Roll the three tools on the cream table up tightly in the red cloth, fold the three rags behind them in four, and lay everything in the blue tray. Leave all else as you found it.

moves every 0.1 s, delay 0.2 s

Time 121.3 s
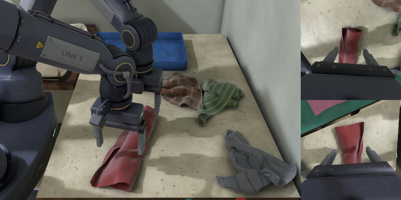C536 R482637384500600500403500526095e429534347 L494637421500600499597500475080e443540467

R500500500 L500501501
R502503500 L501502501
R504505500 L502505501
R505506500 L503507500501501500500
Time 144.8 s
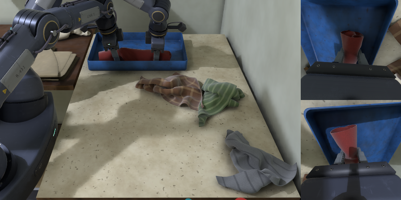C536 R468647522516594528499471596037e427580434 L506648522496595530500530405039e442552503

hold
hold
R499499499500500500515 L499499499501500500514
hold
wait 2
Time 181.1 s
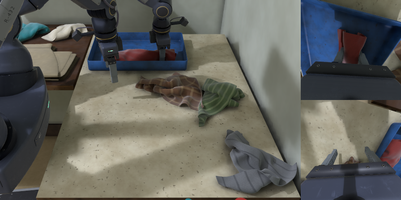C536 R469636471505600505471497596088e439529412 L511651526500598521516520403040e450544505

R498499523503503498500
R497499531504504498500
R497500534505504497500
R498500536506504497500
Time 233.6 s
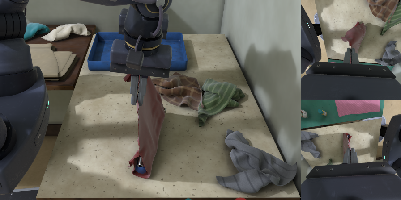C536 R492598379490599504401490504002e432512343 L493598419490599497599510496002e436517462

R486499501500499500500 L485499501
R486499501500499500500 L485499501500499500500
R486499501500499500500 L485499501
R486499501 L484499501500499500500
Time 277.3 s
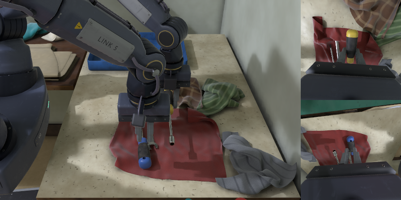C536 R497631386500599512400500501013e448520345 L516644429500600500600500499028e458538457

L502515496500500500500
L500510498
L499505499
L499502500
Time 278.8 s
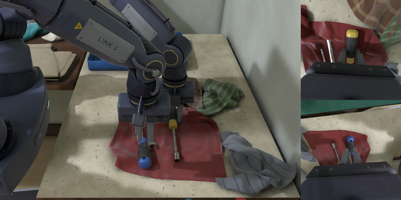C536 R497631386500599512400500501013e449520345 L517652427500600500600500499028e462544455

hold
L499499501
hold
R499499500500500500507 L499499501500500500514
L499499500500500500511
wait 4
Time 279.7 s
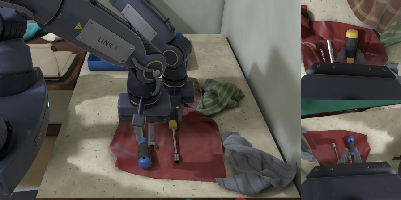C536 R497631386500599512400499501020e449520345 L517652427500600500600500499039e462544455

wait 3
R499500503 L499497501
R500501505 L499495502
R501502509 L498489502
R501503513500499500500 L497484503
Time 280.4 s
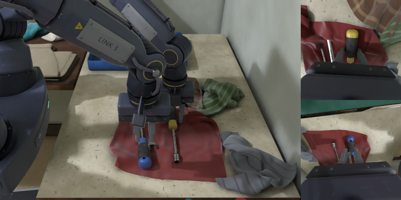C536 R497631386500599512400499501020e449521346 L517651428500600500600500499039e462543455

R501504518500498499500 L496481504
R502505521 L495482506
R502506522500499500500 L492485508499499499500
R502506521500499500500 L488490510498499500500
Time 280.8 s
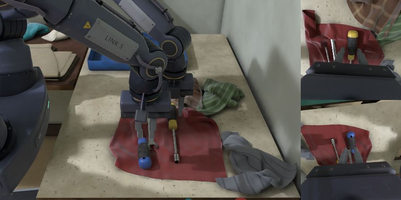C536 R498633393500599512400500499020e452522350 L516644429500600500600500499039e459539457

R501506521500498500500 L485494512498499500500
R501506521 L483498512497499500500
R501507520 L482500512497498500500
R501508520501499499500 L481501512497498500500
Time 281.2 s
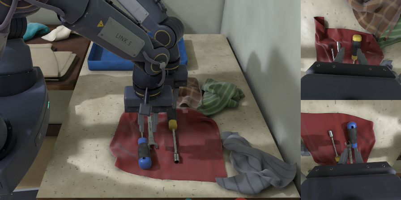C536 R499636401499599512400500497020e457525355 L511641433500600497600500500039e455534462

R501508518 L482503510497498500500
R500508517500499500500 L482506508497499500500
R500510515 L484508506498499500500
R500512513 L485511505498499500500
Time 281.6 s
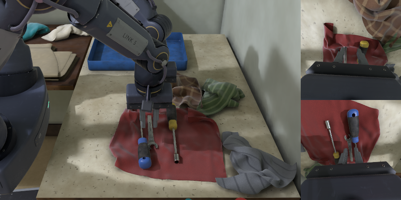C536 R500639409499599512400500496020e461528360 L504643438501600492600500503039e452530468

R500512509 L489512503
R500513507 L492512501499499500500
R500510504 L496510500
R499508502 L498507499
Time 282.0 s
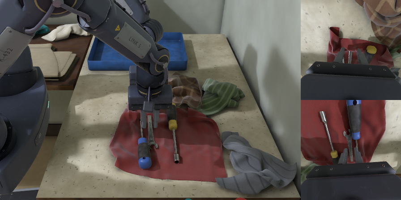C536 R500645413499599512400500496020e464531365 L499648439501600490600500504039e452531469

R499503501 L499503500
hold
R499500500500499500500 L499500500
hold
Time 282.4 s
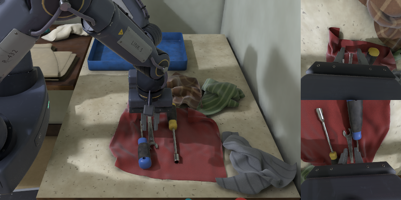C536 R500647414499599512400500496020e465532366 L499650439501600490600500505039e453532469

hold
R499500500 L499499500500500500495
R499501500 L499500500
R499503501 L499501500
R499505502 L500502500500500500505
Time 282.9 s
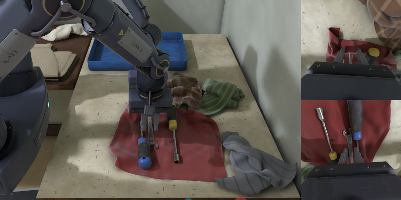C536 R500647414499599512400500495020e465532366 L499650439501600490600500505039e453532469

R499507502 L500503501
R499507502500500499500 L499503501
R499507502 L499503500
R499506502 L499502500
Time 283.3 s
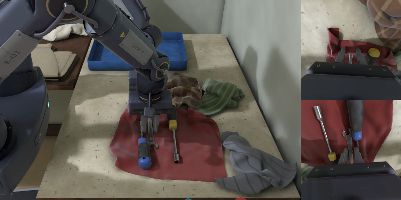C536 R500650415499599512400500495020e467534367 L499651439500600490600500505034e454533469

R499504502
R499502501 L499501500
hold
L499500500
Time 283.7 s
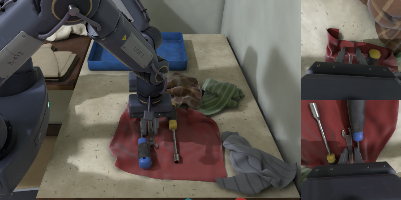C536 R500652416500599512400500495020e467535368 L499652439501600490600500505034e455533469

hold
hold
R499500500500501500493
hold
hold
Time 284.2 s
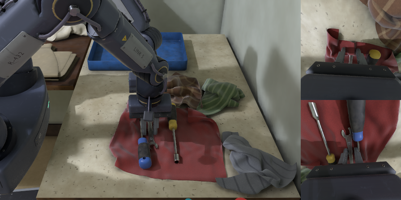C536 R500652415500599512400500495020e467535368 L499652439501600490600500505034e455533469

R499499500500500500504
hold
hold
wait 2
R499499500500500500495
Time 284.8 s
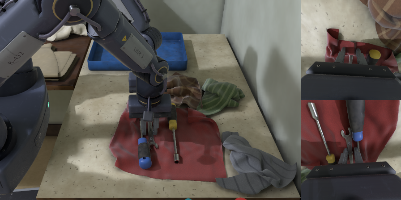C536 R500652415500599512400500496014e468535368 L499652439501600490600500505034e455533469

hold
R500499500500500500494
R500499500500500500504
hold
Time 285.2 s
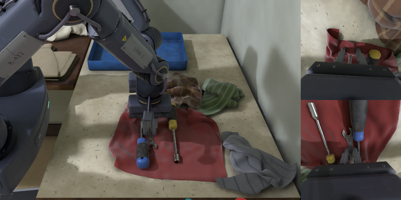C536 R500652415500599512400500496014e468535368 L499652439501600490600500505034e455533469

R499500500500500499504
hold
hold
hold
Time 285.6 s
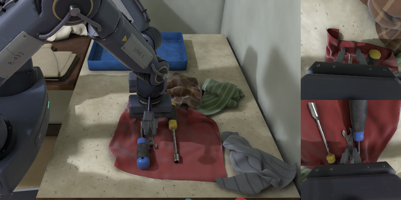C536 R500652416500599512400501496013e467535369 L499652439501600490600500505034e455533468

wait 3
L499501500
L499503500
L499505500
L499506499
hold
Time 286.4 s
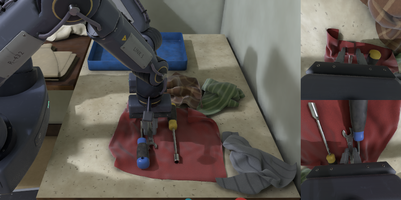C536 R500652416500599512400501496013e467535369 L499653439501600490600500505034e455534468

L499505500
hold
R499499500 L499505500499501500500
hold
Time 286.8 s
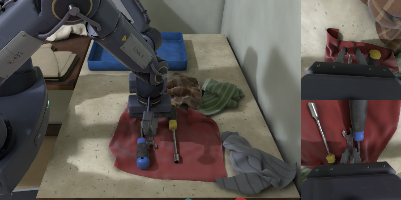C536 R500652416500599512400501496013e468535369 L499653439501600490600500505034e455534468

L499504500
hold
hold
R500499499500499500500
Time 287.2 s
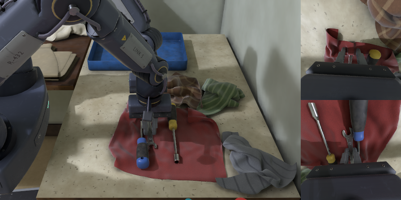C536 R500652416500599512400501496013e467535369 L499653439500599490600500504034e455534469

R500499497500498500500
R501499496
R501499495500498500500
R501500495500498500500
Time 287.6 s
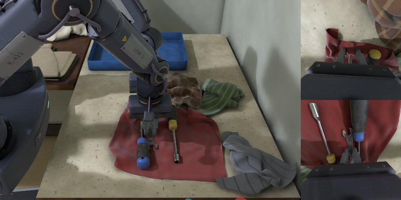C536 R501652415500599512400500495013e468535368 L499653439501599490600500504034e455534469

R501500494500498500500 L498505500
R501499494500498500500
R501499494499498501500
R501499493499498501500
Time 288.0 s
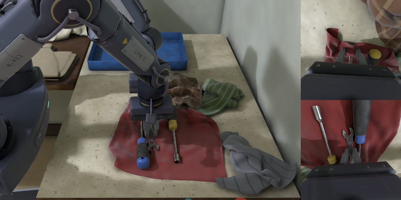C536 R501652413499599513400500491013e468536366 L499653438501599489600500503034e455534469

R501499493499498500500
R501499492
R501499493499499500500
R501499492499499500500
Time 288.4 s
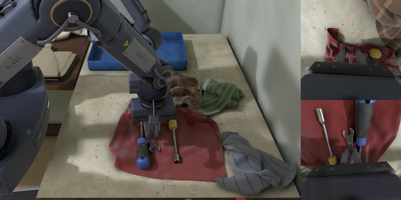C536 R502652412499599513401500489013e468536364 L499653438501599489600500503034e455534469

R502499492499499500500
R502499492499499500500
R502499492499499500500
R502498491499499500500 L498506504
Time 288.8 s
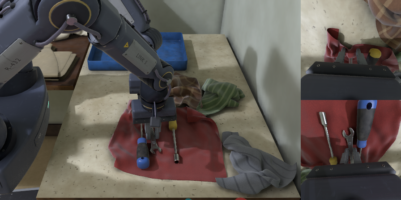C536 R502652410498599513401500487013e468536363 L499653438501599489600499504034e455534469

R502498491499499500500
R502499491498499500500
R502499493
R502499492498499500500
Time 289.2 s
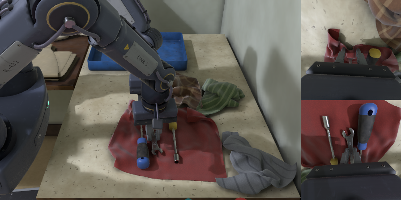C536 R503651409498599513401500485013e468536361 L499653438501599489600500504034e455534469

R502499491
R502499490499499500500
R499499500500500500500
R499500501499500500500
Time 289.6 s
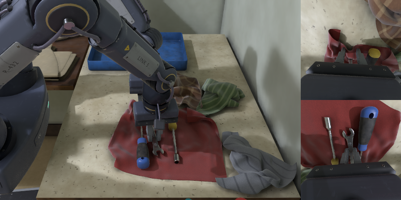C536 R503651407497599514401500484013e468536359 L499653438501599488600500504034e455534469

R499500501
hold
hold
hold
hold
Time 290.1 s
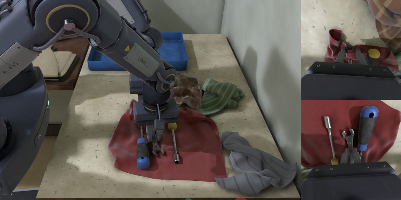C536 R503651408497599514401499484013e468536360 L499653438501599489600500504034e455534469

hold
hold
R500500498498500499500 L497507503
L497508503
L497509503
L497510503
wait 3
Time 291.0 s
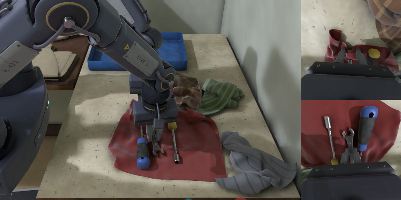C536 R503651408498599513401500484013e468536361 L499653438501599489600500504034e455534469

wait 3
R500499499
R500498499
R500496499500500500500
R500495499
R500494499
R500494500
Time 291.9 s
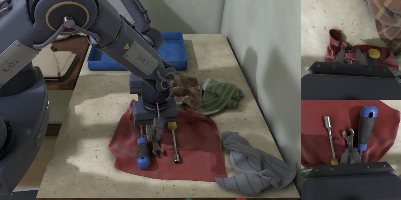C536 R503651408498599513401500484013e468536361 L499653438501599489600500504034e455534469

R500494500
R500495500
R500495500501500500500
R501494499
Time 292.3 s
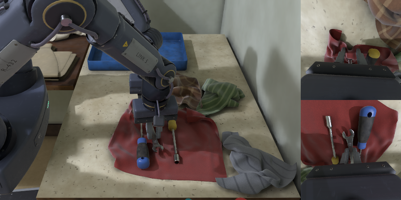C536 R503649408498599513401500484013e467535360 L499653438501599489600500504034e455534469

R501494499
R501495499501500500500
R501495498
R501494497
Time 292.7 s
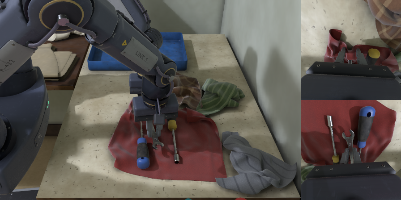C536 R503647408498599514401500484013e467534359 L499653438501599489600500504034e455534469

R500494498500500500500
R500494497501501500500
R501494497
R501494497500500500500
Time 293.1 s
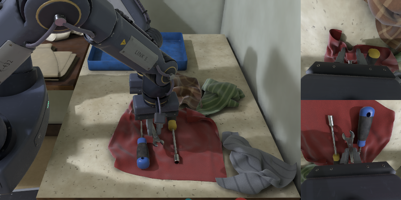C536 R503646408497599516401500483013e466533357 L499653438501599489600500504034e455534469

R501495497500500500500
R501495496
R501494495500500500500
R501494495500500500500
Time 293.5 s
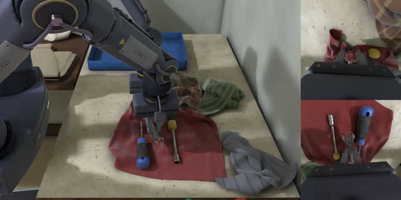C536 R503644408497598518401500484013e465533356 L499653438501599489600500504034e455534469

R501494495
R502494496500501500500 L497510504
R502494496
hold
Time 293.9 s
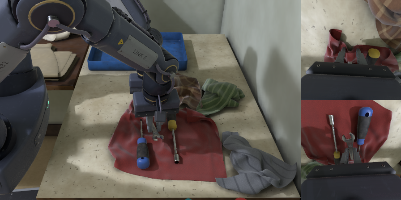C536 R503642408497598519401500484013e465533354 L499653438501599489600500504034e455534469

hold
R501498495
hold
R501499495500500500490
R501499496502500500500
R501500497503500500500
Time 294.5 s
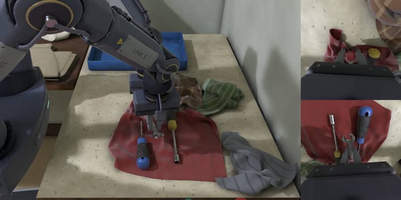C536 R503641408496598520401500484013e465533354 L499653438501599489600500504034e455534469

R501500498503500500500
R501501498504500500500
R500501499504500501500
R500501500504500501500
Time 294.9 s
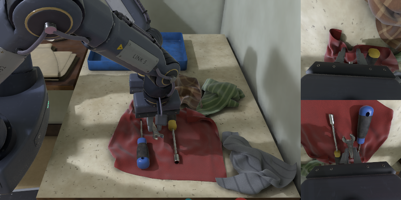C536 R503642408496597525401500484013e465534350 L499653438501599489600500504034e455534469

R500501500504500500500
R500501501505500500500
R500501501505500501500
R500501502505500501500
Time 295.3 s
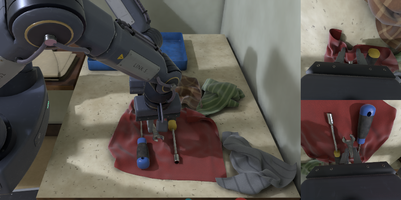C536 R503643409495594532401500484013e466536347 L499653438501599489600500504034e455534469

R500501502505501500500
R499500502505500500500
R499498501505500501500
R500497500505500501500
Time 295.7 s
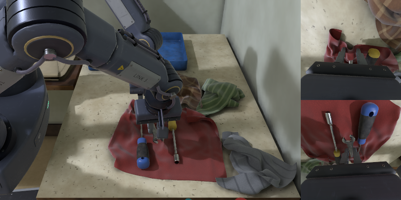C536 R503644409494592538401500484013e467539343 L499653438501599489600500504034e455534469

R500496500505500501500
R500496500505500501500
R499495500505500501500
R499496500505500500500
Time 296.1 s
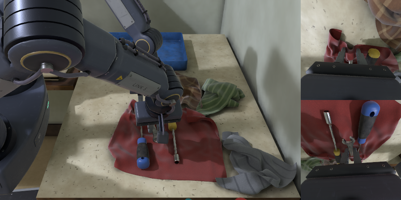C536 R503643409493589544401500484013e467541338 L499653438501599489600500504034e455534469

R499496500505500500500
R500496500504500501500
R500495500504500501500
R500495500505500501500
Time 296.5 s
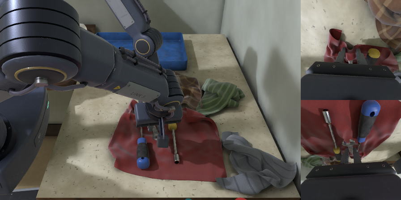C536 R503642409492586550401501484013e466543334 L499653438501599489600500504034e455534469

R499496499505500501500
R500496499504500500500
R500497499502500500500
hold
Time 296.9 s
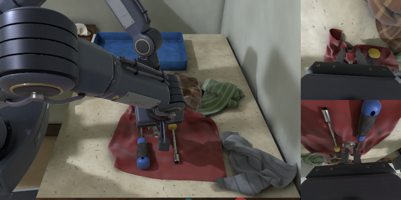C536 R503641409491583556401500484013e466545330 L499653438501599489600500504034e455534469

hold
hold
hold
hold
hold
hold
hold
hold
hold
hold
hold
hold
R499499499
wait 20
L497511504
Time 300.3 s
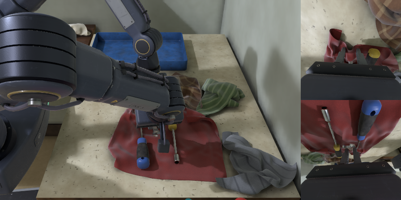C536 R503640409491582557401501484013e466545330 L499653438501599489600499504034e455534469

L497513504
L497514504
L497515504
hold
L497516504
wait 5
R500499498
R500498496
R501498495
R501498495
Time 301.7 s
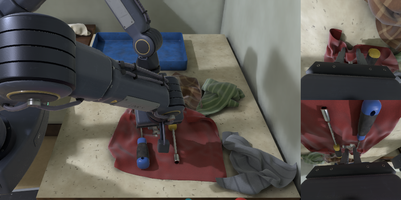C536 R503640409491582557401501484013e466545330 L499653438501599489600500504034e456534469

R501498495 L497515504
R501497494
R501497493
R501497492
